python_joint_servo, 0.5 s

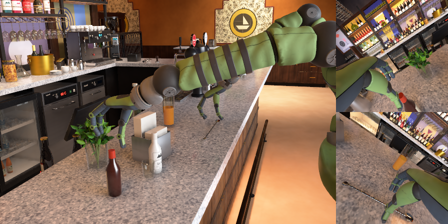R joints -24 27 -9 110 -63 24 65, 639 -123 62, -3 0 -100, 100 -1 -3, 64, tips 15 2 145, 23 80 144, 6 81 144. L joints 37 27 19 76 9 18 -43, 776 550 182, 36 0 -93, -93 0 -36, 64, tips 15 -1 145, 23 -80 143, 6 -80 143. Torso joints 527. Camera 317 1278 488, 35 -90 -27, -93 -36 -3
right.servo_j([-0.413, 0.474, -0.163, 1.927, -1.101, 0.428, 1.139])
right.gripper.move(0.064)
right.move_thumb(0.015, 0.002, 0.145)
right.move_index(0.023, 0.080, 0.144)
right.move_middle(0.006, 0.081, 0.144)
left.servo_j([0.650, 0.479, 0.337, 1.328, 0.149, 0.320, -0.749])
left.gripper.move(0.064)
left.move_thumb(0.015, -0.001, 0.145)
left.move_index(0.023, -0.080, 0.143)
left.move_middle(0.006, -0.080, 0.143)
torso.move(0.527)

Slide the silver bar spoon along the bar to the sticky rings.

right.servo_j([-0.438, 0.519, -0.219, 1.946, -1.184, 0.364, 1.230])
right.gripper.move(0.034)
right.move_thumb(0.015, 0.018, 0.147)
right.move_index(0.023, 0.063, 0.144)
right.move_middle(0.006, 0.064, 0.144)
left.servo_j([0.695, 0.504, 0.381, 1.382, 0.162, 0.252, -0.793])
left.gripper.move(0.045)
left.move_thumb(0.015, -0.009, 0.147)
left.move_index(0.022, -0.073, 0.144)
left.move_middle(0.006, -0.075, 0.144)
